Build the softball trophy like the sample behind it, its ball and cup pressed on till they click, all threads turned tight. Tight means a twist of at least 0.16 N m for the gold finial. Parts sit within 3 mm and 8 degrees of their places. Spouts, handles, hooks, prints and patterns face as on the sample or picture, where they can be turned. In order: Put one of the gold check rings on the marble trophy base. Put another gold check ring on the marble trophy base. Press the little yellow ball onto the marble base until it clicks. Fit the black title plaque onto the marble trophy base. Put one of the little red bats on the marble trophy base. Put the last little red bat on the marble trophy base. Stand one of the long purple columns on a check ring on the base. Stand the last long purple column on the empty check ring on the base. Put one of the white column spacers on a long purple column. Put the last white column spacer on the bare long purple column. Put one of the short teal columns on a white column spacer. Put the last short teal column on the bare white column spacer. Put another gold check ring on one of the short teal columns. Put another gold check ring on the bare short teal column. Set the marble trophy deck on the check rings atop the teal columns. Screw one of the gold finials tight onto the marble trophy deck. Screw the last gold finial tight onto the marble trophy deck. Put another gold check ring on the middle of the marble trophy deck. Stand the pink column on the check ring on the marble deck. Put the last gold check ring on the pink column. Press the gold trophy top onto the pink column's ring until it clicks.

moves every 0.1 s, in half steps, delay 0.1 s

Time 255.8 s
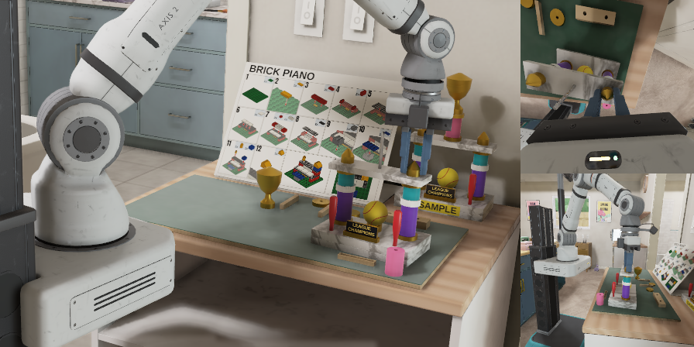C516 R574599612499600500597501476022e497495584

R500500500500532500500
hold
hold
hold
R500500500500502500512
hold
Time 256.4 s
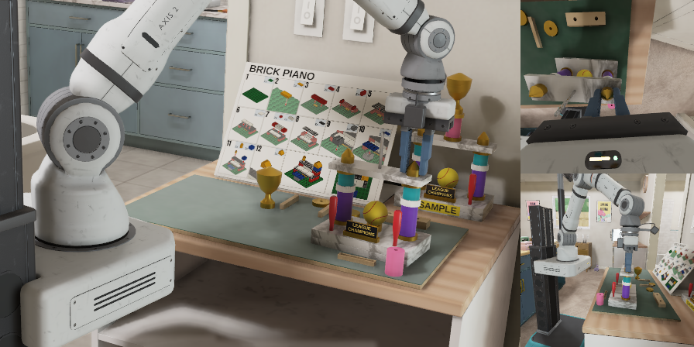C516 R574599612499600500592500460022e497495584

hold
hold
hold
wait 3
R500486500500500500517
R500468500
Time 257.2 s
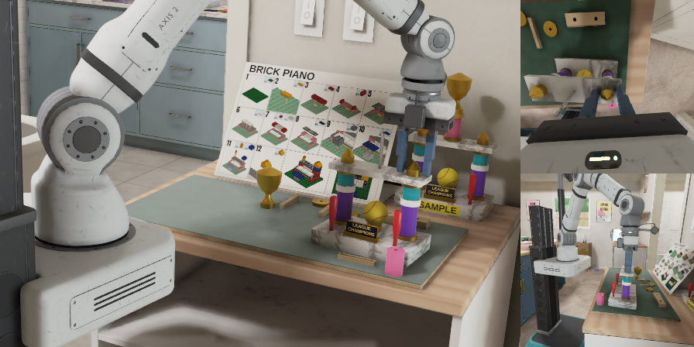C516 R574600612499600500591500459034e497495584

R499438501500498500500
R496418504500494500500
R491414516500488500500
R487428529500484500500
R481456543500478500500
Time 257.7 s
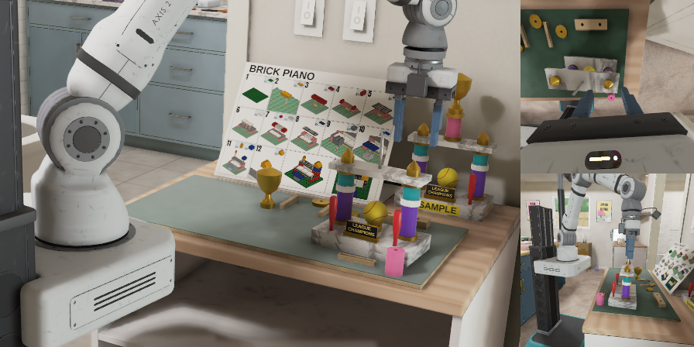C516 R573584613500600500593500463051e492491583

R476482554500474500500
R471510566500468500500
R468530572500462500500
R468548572500460500500
R469556567500460500500
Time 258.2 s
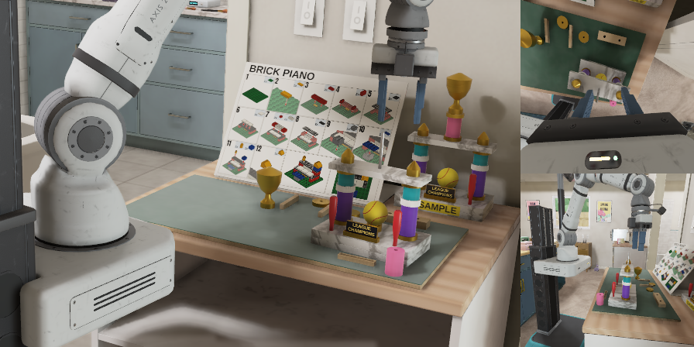C516 R567581628500600500599500487051e489490588

R472562562500460500500
R475564559500460500500
R476568557500460500500
R476572554501460501500
R477574550501460501500
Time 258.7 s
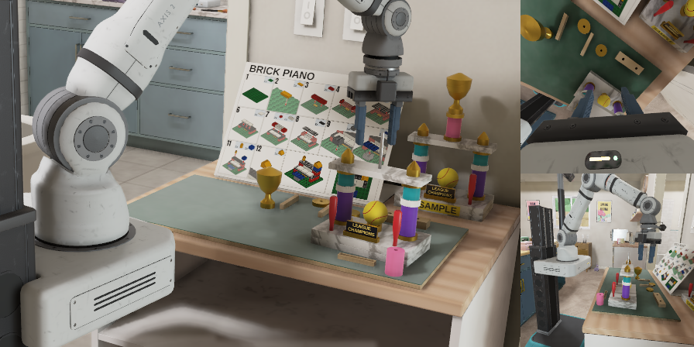C516 R560597644500600499597500522051e491495598

R479576546501460499500
R481580543501462499500
R483584539501464499500
R487582531500474500500
R489574523500482500500
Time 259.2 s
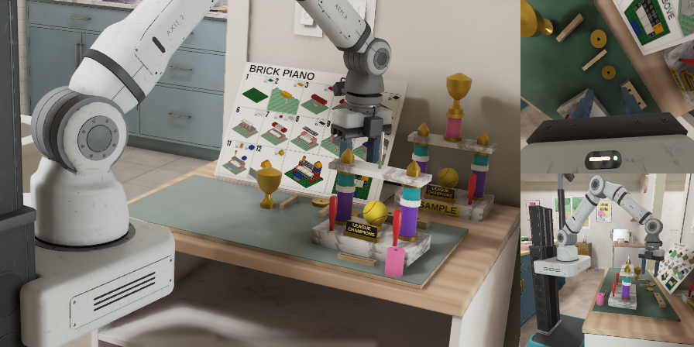C516 R555617655500600500584500554051e495504608

R496554513
R499534504
R500514500
hold
R500500500
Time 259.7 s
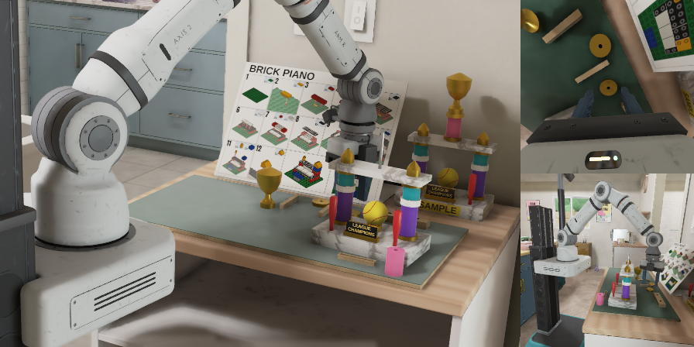C516 R554630658500600500580500560051e499510613

hold
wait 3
R501506501
R503516503
R503526503
R501528501
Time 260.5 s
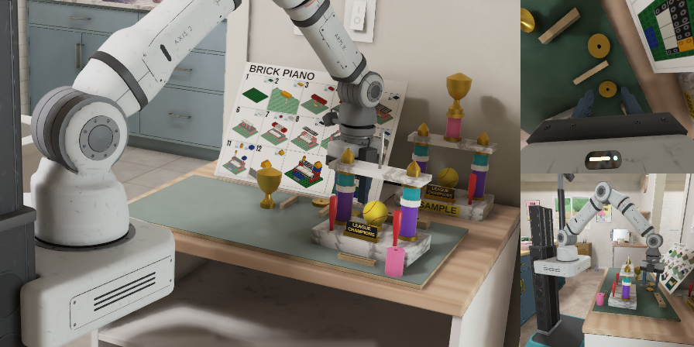C516 R554632659500600500580500560051e499511614

R500524500
R500516500501500499500
hold
hold
hold
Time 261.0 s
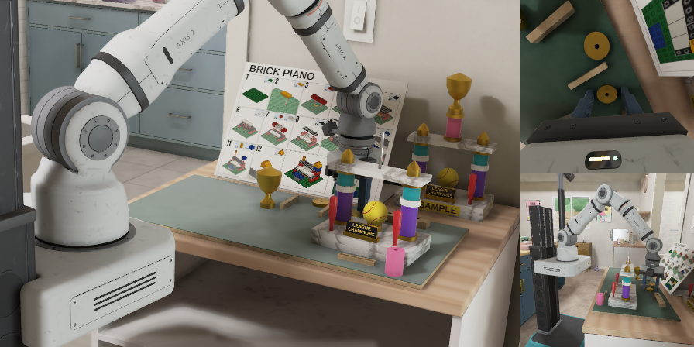C516 R554636659500600500580499560051e501514615

R500500500500500500480
hold
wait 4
R499500499500500500495
hold
hold
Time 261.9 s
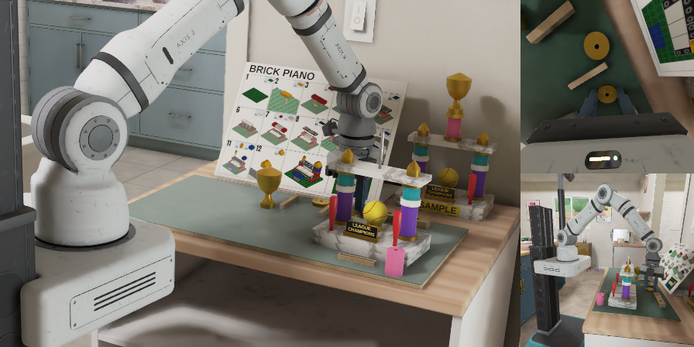C516 R554636659500600500580499560035e501514615

hold
R500486500
R501468499
R503438491
R504414482
R505398469
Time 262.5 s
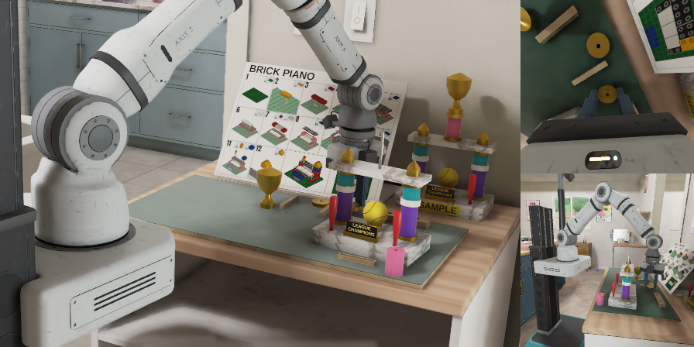C516 R554630658500600500580499560035e499510613

R507394457
R511396447499502501500
R512400440
R514404433
R514406430
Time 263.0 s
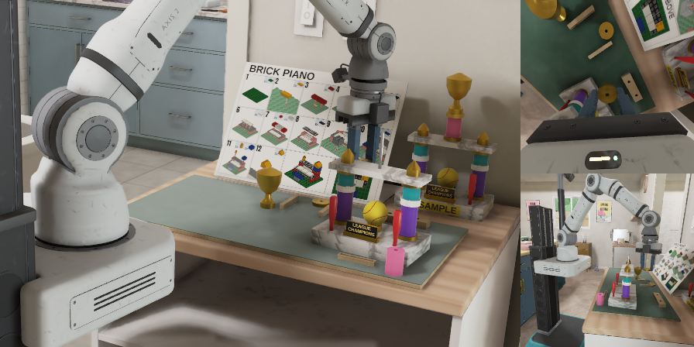C516 R557604647500600500580500560035e491497601

R515410426
R516414425
R516424422
R516432422500502500500
R514452433
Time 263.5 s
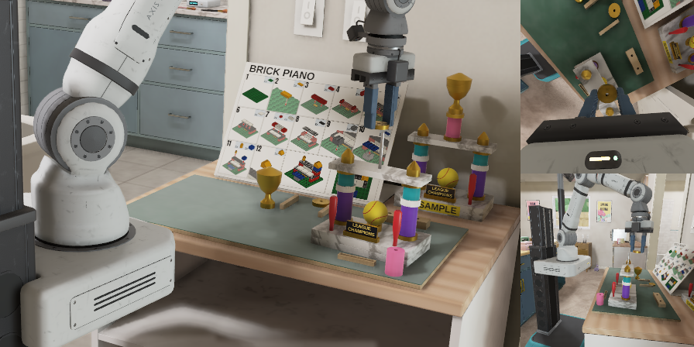C516 R560582629500600500580500560035e484487588

R511472447
R508494469
R505508483
R501510493
hold
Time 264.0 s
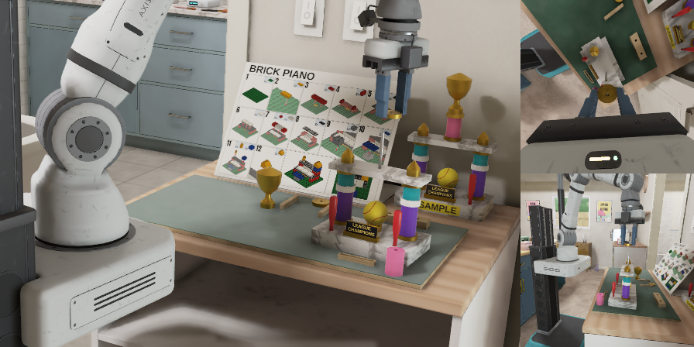C516 R563576617500600500581500559035e482485582

hold
hold
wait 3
R493506510
R488512519
R486520520
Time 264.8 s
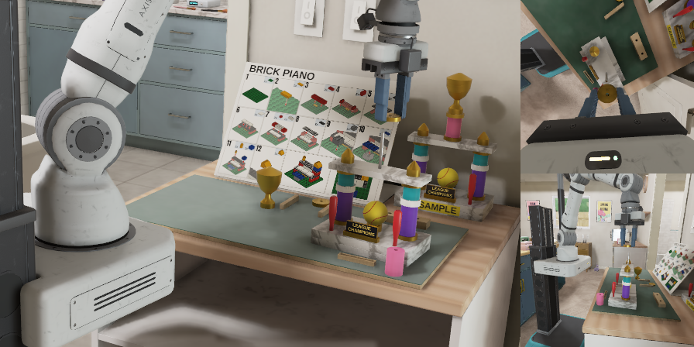C516 R562578618500600500581500559035e482485582

R490522513
R496524504
R499522501
R500522500
R501524499
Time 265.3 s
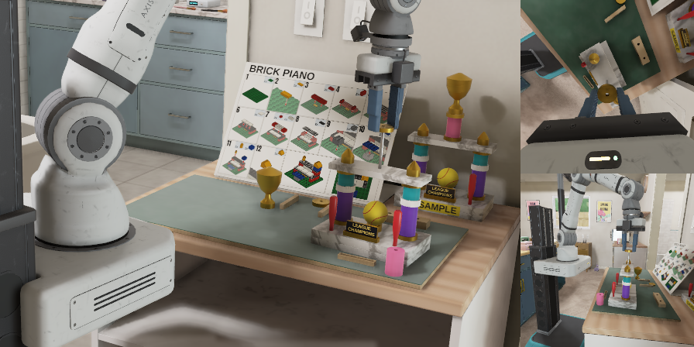C516 R560583620500600500581500559035e483486584

R500540500
R500556500
R500564500
R500558500
R500542500
